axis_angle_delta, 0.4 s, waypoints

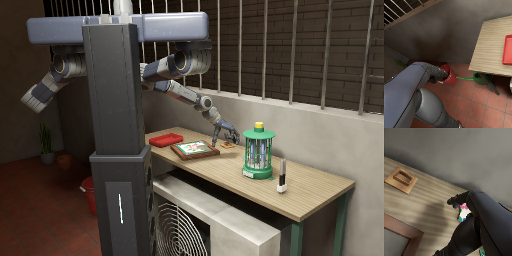R 467 -326 67, 0 -1 -100, 38 -92 0, 96, tips 15 -12 123, 24 105 125, 6 106 126, -10 41 66, -22 39 59. L 497 269 330, 0 0 -100, -100 0 0, 96, tips 15 12 123, 21 -106 124, 4 -106 125, -13 -107 122, -28 -104 102. Base. Camera -1032 -296 568, 96 8 -27, 8 -100 -3

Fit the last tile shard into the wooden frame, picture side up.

right position: -2.6 -12.0 -1.5; rotation: -0.04 -0.01 -1.00 7.7; thumb: 0.0 0.0 0.0; index: 0.0 0.2 0.0; middle: 0.0 0.0 0.0; ring: 0.0 0.0 0.0; little: 0.0 0.0 0.0
left position: 0.0 0.0 0.0; rotation: 0.87 -0.49 -0.03 0.1
base: 0.0 0.0 0.0
